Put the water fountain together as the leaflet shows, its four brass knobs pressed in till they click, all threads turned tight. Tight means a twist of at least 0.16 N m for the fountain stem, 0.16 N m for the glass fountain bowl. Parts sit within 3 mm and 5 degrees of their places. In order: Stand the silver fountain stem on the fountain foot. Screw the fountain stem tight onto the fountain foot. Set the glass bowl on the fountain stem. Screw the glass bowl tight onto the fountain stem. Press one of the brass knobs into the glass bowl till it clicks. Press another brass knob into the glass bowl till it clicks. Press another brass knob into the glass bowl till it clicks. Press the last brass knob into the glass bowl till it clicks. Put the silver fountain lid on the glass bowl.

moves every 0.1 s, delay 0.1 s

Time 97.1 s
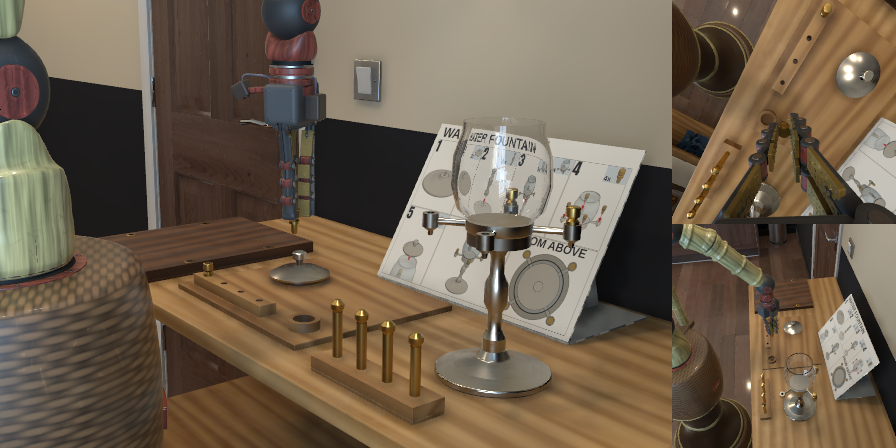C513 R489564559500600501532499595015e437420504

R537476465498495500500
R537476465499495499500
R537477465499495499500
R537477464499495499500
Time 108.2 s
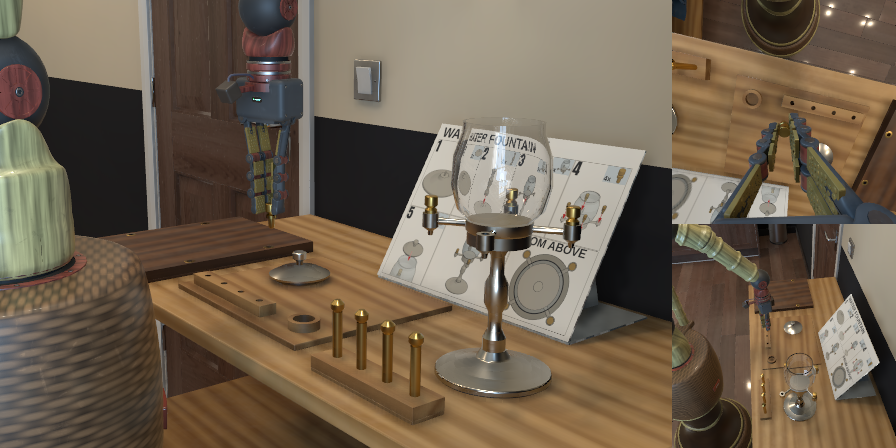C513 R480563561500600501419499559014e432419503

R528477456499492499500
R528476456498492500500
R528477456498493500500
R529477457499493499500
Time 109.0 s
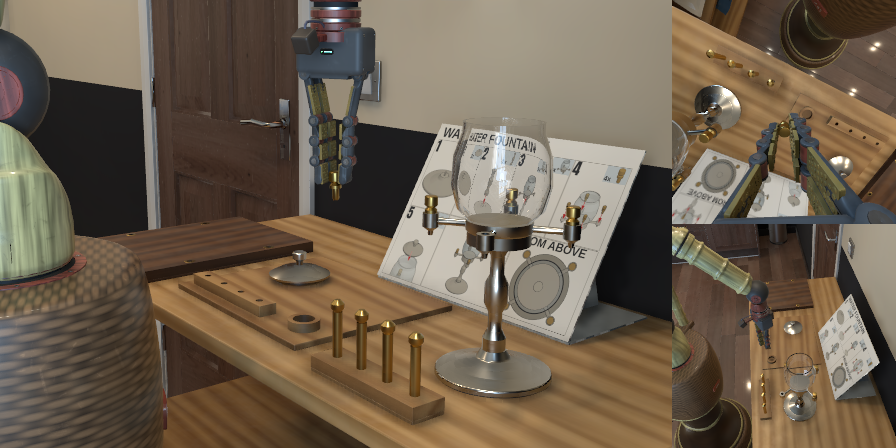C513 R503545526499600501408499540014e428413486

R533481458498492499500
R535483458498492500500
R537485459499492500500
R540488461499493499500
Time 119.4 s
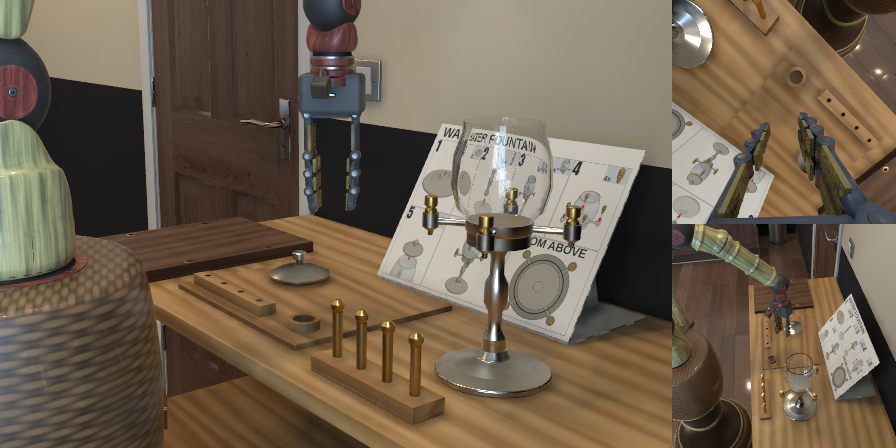C513 R499565569500600499401500515040e444425512

R483519553
R483519552
R482519552
R482521551
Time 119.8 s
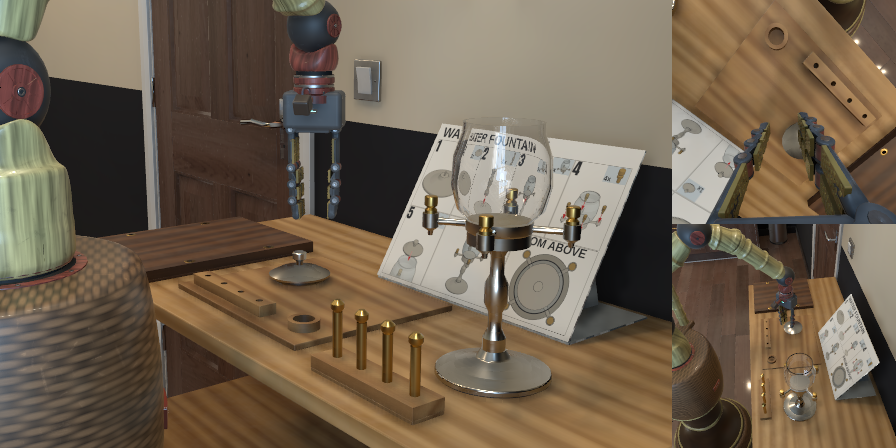C513 R492573590500600499401500515040e446432527

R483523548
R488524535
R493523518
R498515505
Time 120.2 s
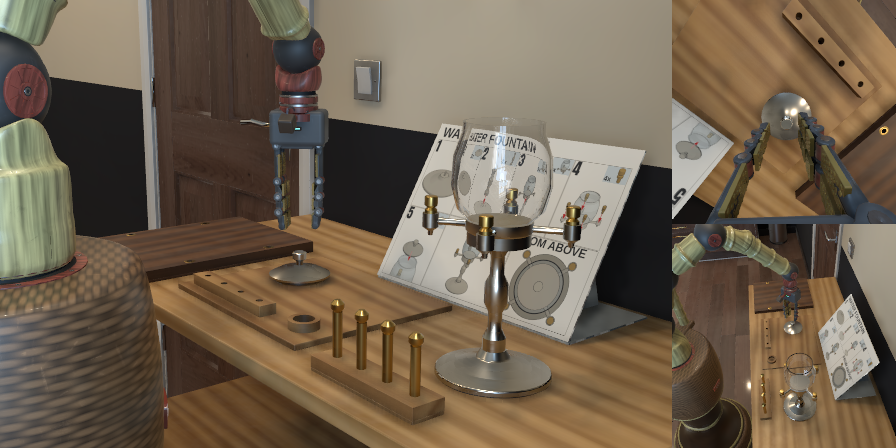C513 R485582610500600499401501515040e446442541

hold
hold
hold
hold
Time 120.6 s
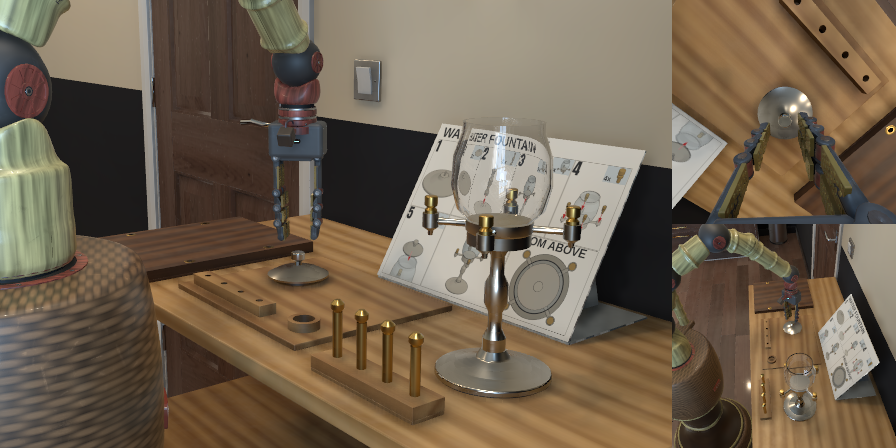C513 R485586611500600500401500515040e447445543

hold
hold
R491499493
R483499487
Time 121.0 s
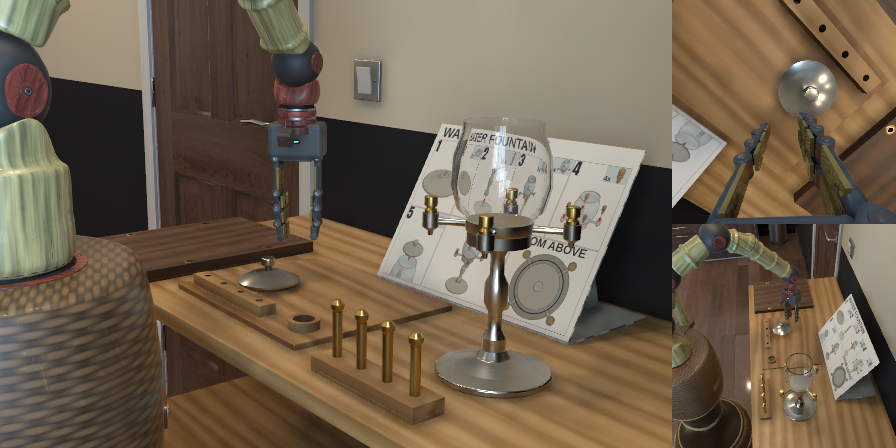C513 R485587611500600500401500515040e446444543

R477500483
R477502484
R480510485500500501500
R486516489500500501474
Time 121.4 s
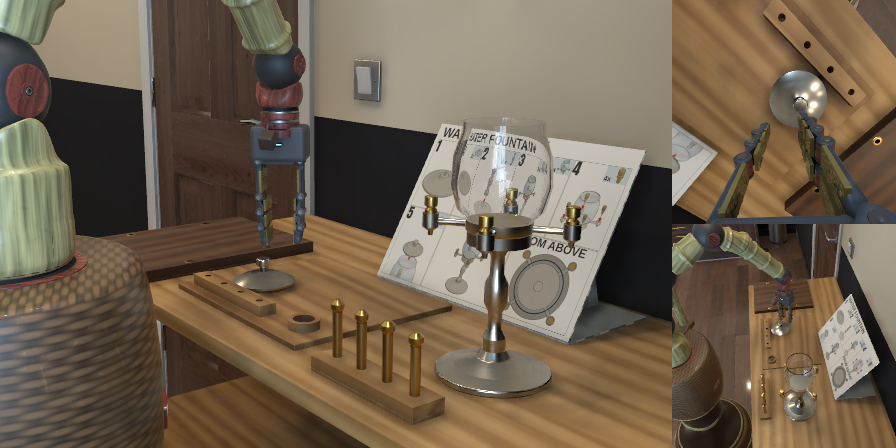C513 R476588605501600500401501515040e442442540

R492518494
R497515497
R499508499
hold
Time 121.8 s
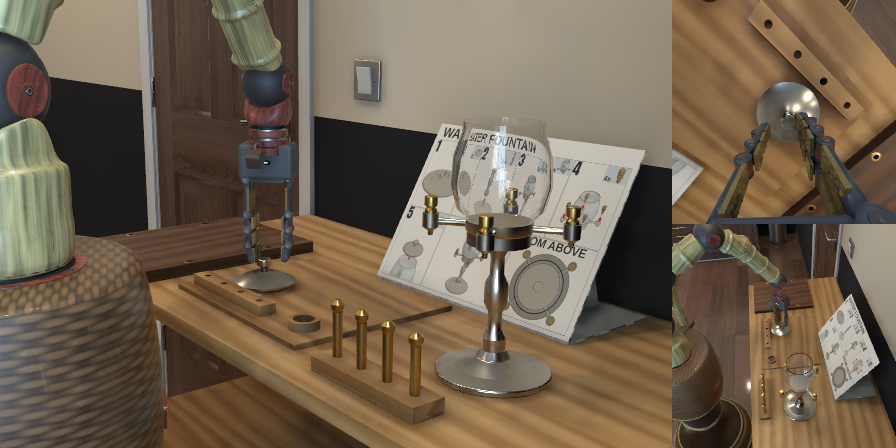C513 R473595603499600500401499515037e443445542

hold
hold
hold
hold
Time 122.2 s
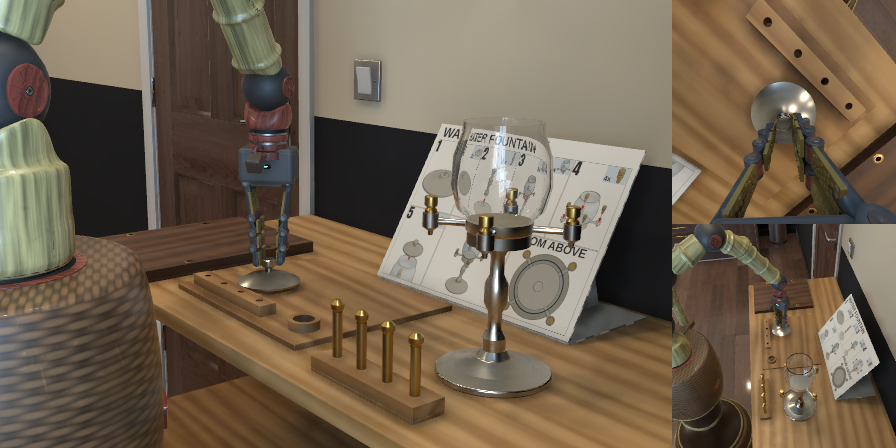C513 R473595603500600500401500515023e443445542

hold
R502488497
R505477492
R513467483
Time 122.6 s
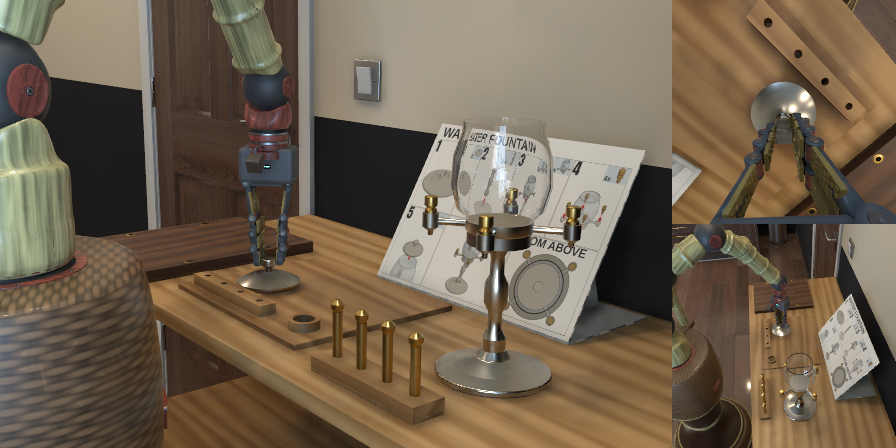C513 R474593602500600500401500515022e442442540

R521463473
R527462468
R527462466
R527463466
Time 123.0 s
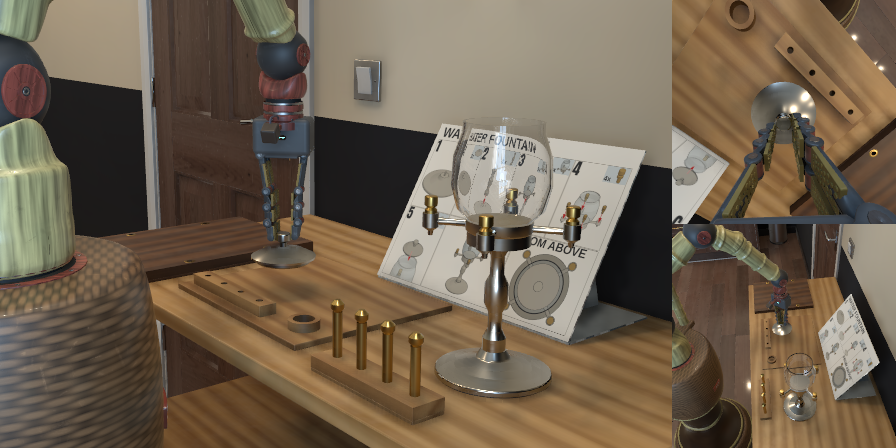C513 R483579592499600501401499515022e443432527

R527463466
R527463466
R527463467
R528463467
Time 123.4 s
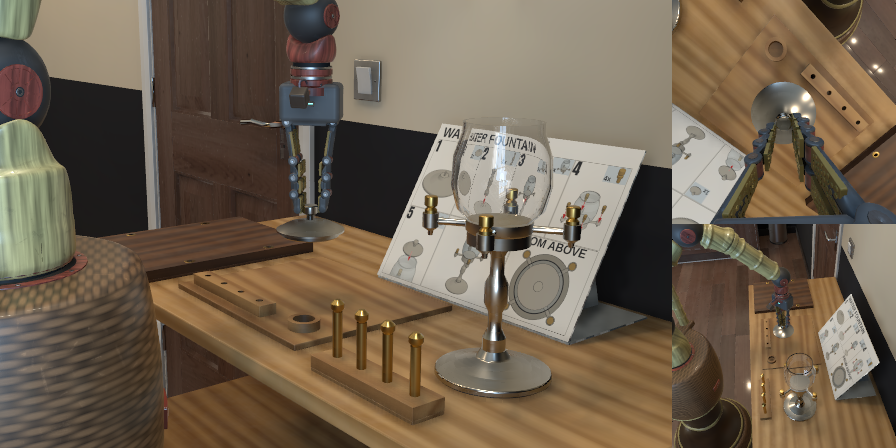C513 R494564578499600501401499515022e443425515

R528462466
R527462466
R526462467
R527461467
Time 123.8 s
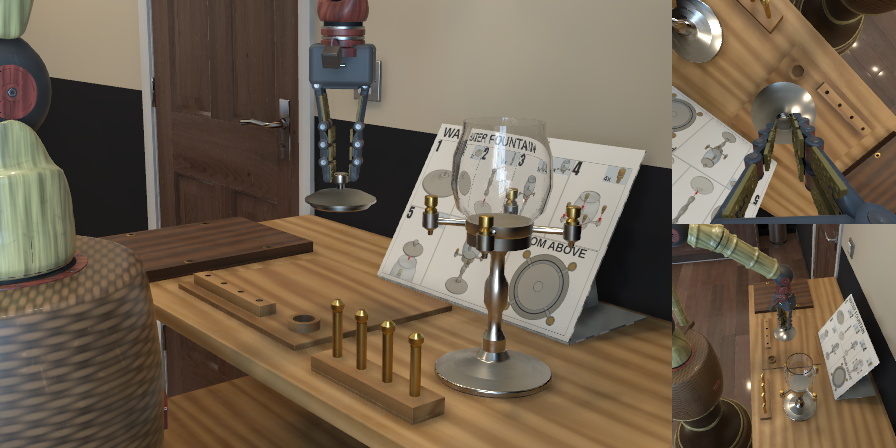C513 R505550565499600501401499515022e441419504

R527461467
R527460468
R526461468
R526460468
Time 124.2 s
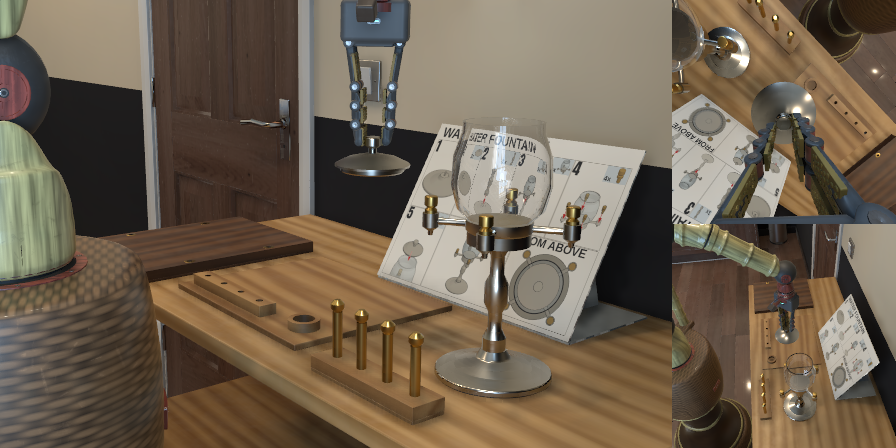C513 R515536554499600501401499515022e440417498

R526460468
R526460468
R527461467
R528463466
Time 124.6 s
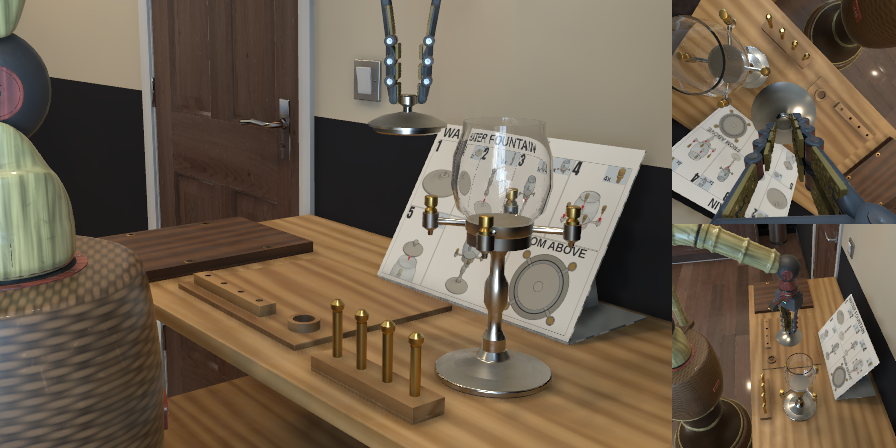C513 R528518539499600501401499515022e440414491

R529466465
R530472463499500499500
R532480462
R533495461
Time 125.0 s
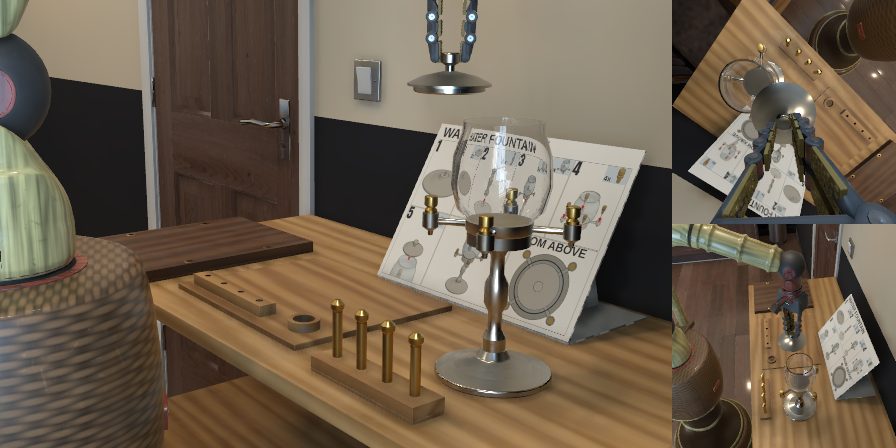C513 R540506525499600501401499515022e445414488

R531508464
R520518476
R508519489
R500511498
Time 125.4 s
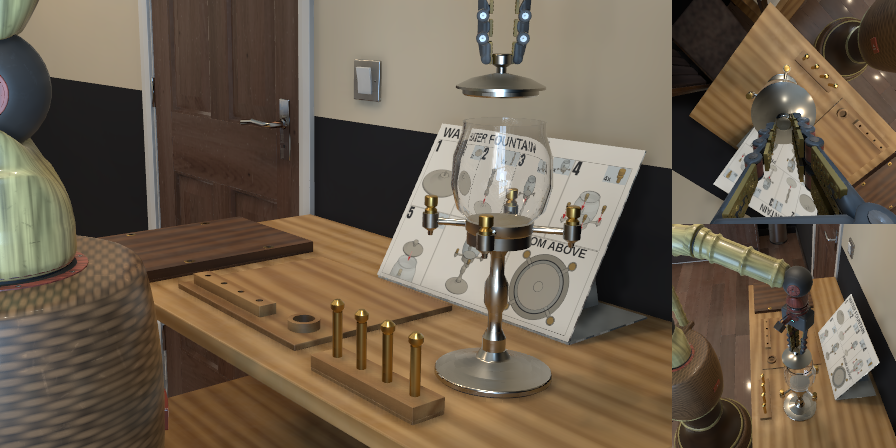C513 R551511513499600501401499515022e452417487

R497503500
hold
hold
hold
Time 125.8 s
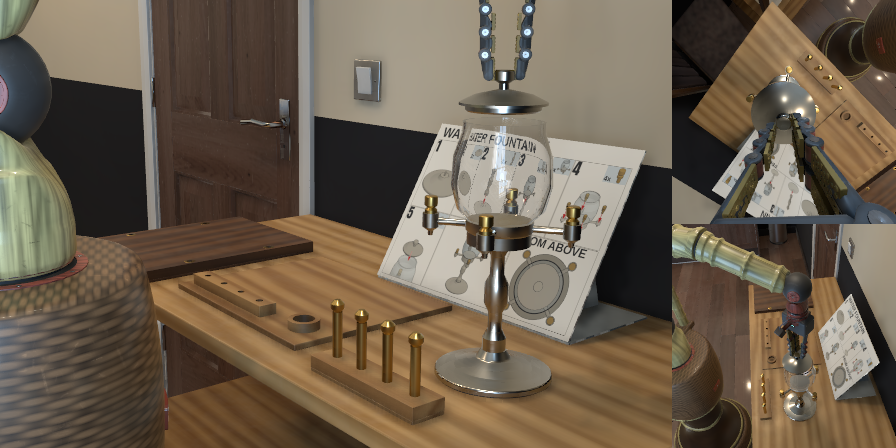C513 R551513513500600500401500515022e451417487

hold
hold
hold
R499498498
R499498498
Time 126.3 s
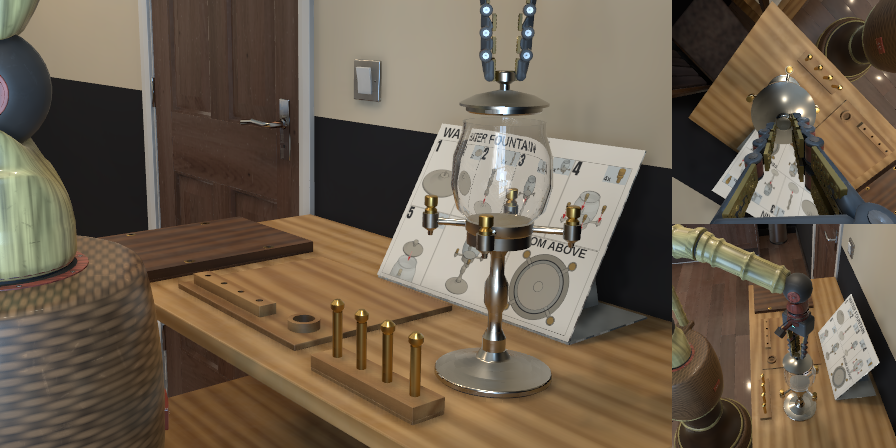C513 R551513513500600500401500515022e452417487

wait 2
R499498501
R500499504
R501500505
R500502504
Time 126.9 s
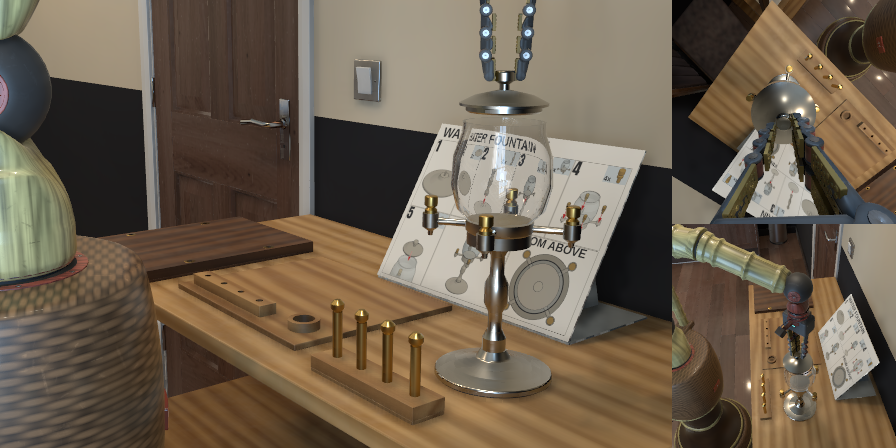C513 R551513514500600500401500515022e452417487

R500504502
R499505500
R499505499
R499504498
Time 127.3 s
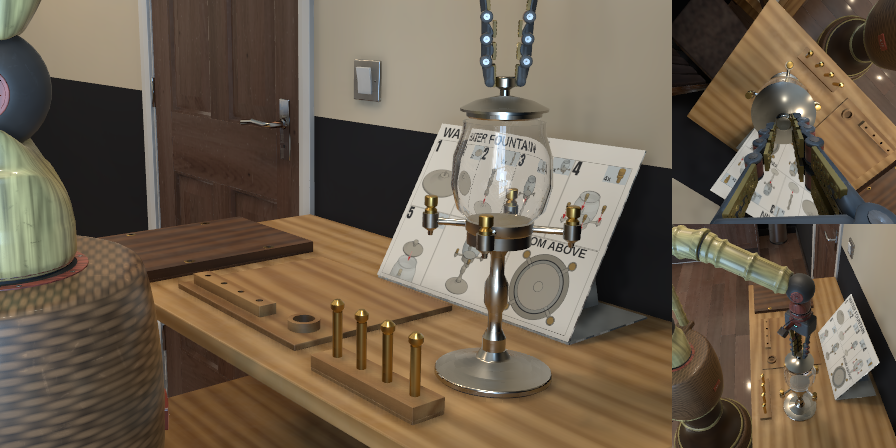C513 R552516516500600500401500515022e453418488

R499504499
R499505499
R499506498
R499504498
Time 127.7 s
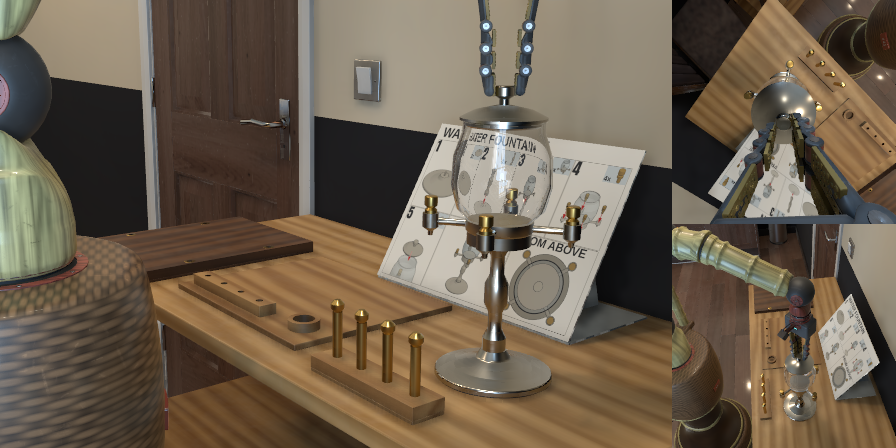C513 R552518516500600500401500515022e454418488

R499504498
hold
hold
R500498499
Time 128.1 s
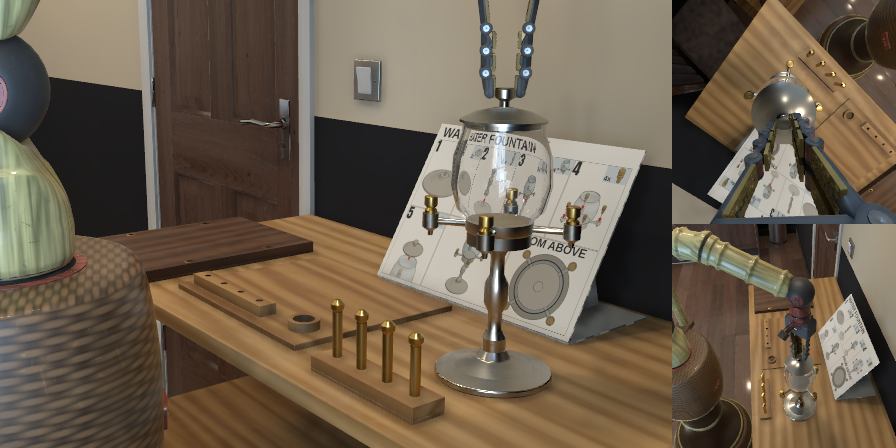C513 R552518516500600500401500515022e454418488

hold
hold
hold
hold
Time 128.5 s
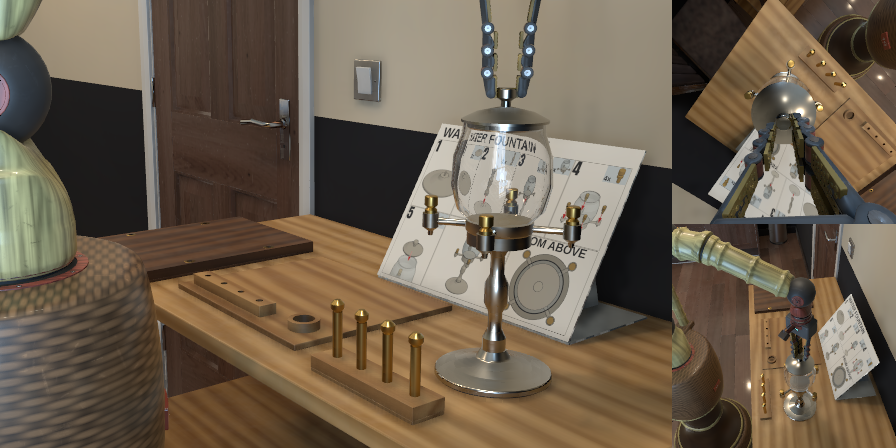C513 R552518516500600500401500515022e454418488

R498499498500500500510
hold
hold
hold
hold
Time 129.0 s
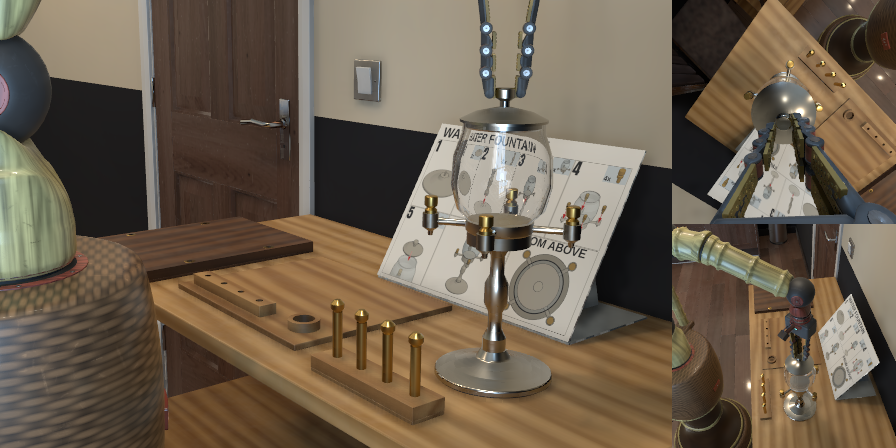C513 R552518516500600500401500515025e454418488

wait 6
R499498499
hold
hold
R498497498500500500538
R498491498
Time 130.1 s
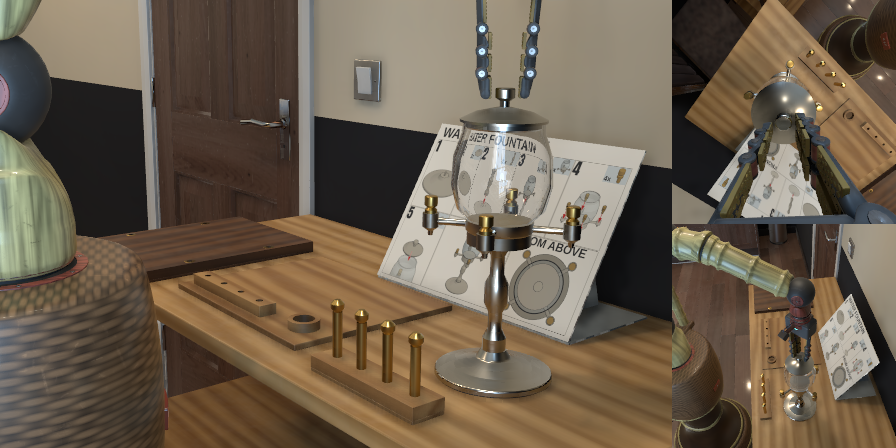C513 R552518516500600500401500515032e454418488

R498482498
R495471497
R489464496
R479465493
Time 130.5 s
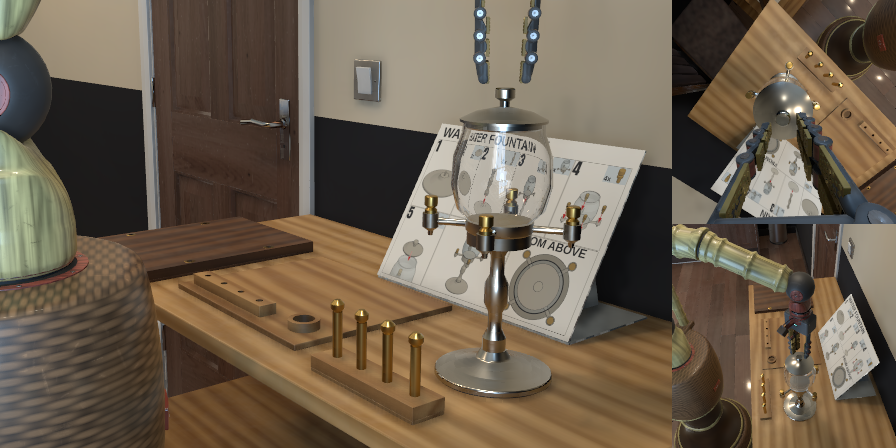C513 R551512516500600500401500515039e452417488

R469472491
R463481488
R462488488
R468494489
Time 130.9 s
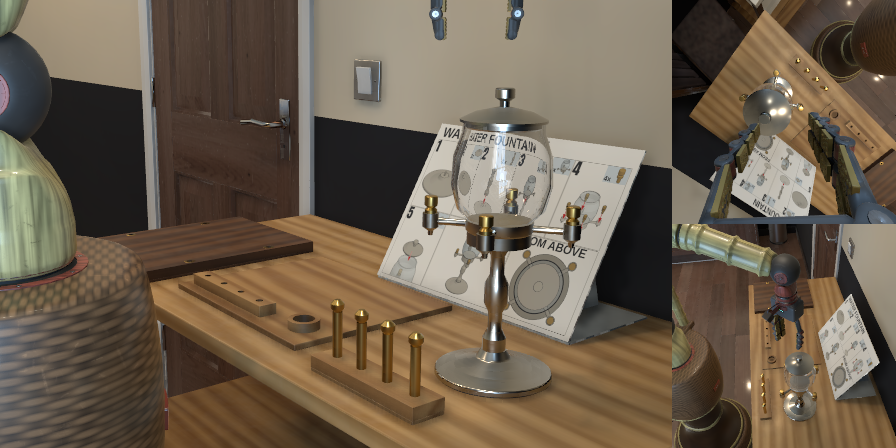C513 R538500512500600500401500515070e436411483

R476498492
R488499495
R496499498
hold
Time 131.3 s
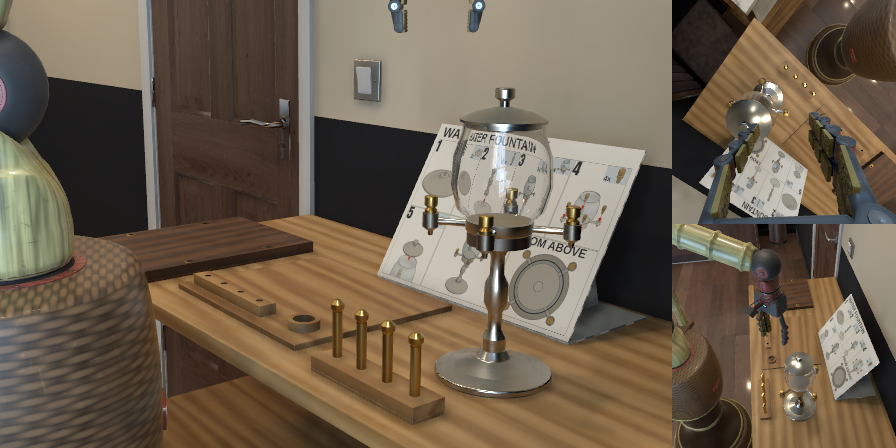C513 R530499510500600500401500515070e430410482

hold
hold
hold
hold
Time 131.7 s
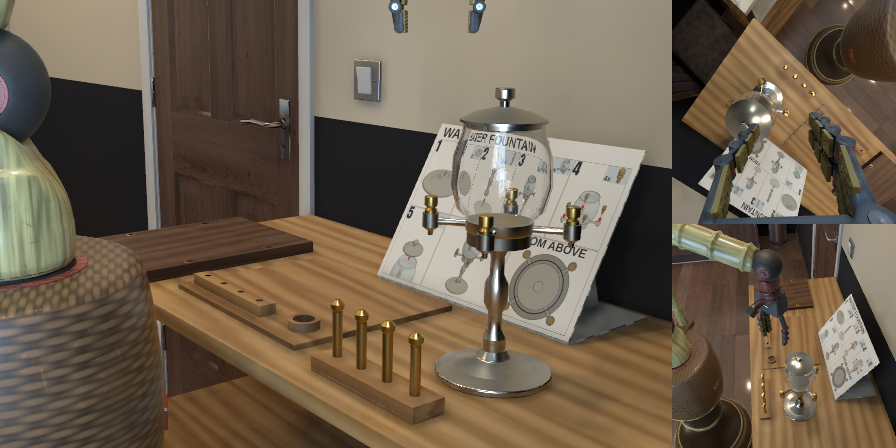C513 R530499510500600500401500515070e430410482

hold
hold
hold
hold
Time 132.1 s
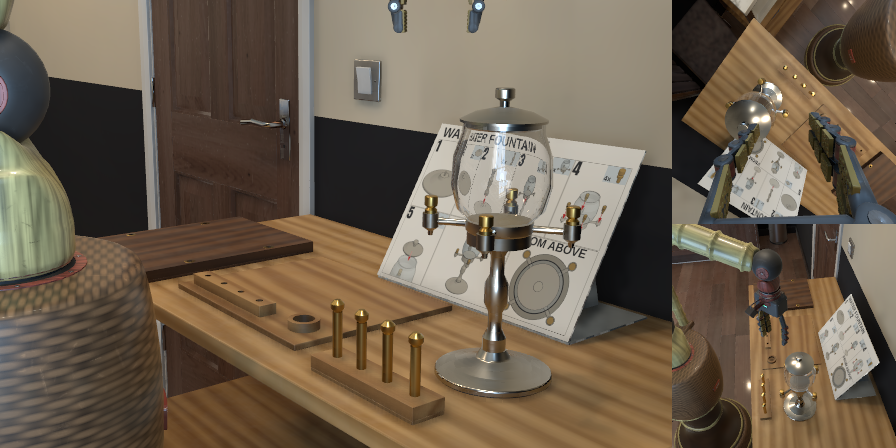C513 R530499510500600500401500515070e430410482

hold
hold
hold
hold
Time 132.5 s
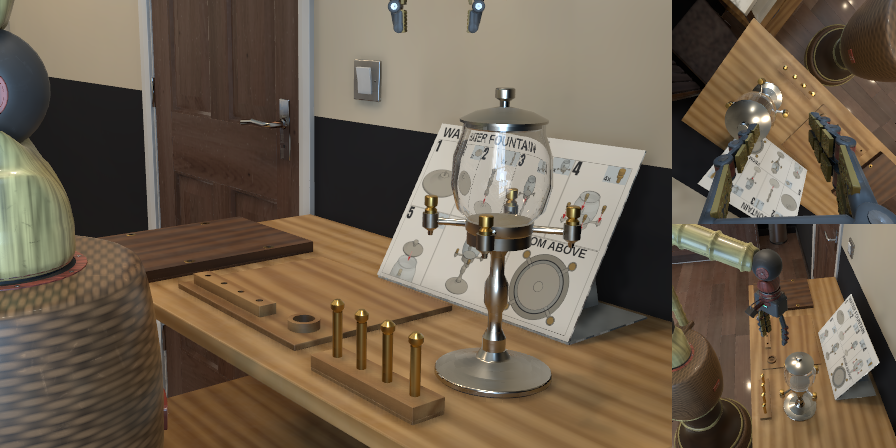C513 R530499510500600500401500515070e430410482

done
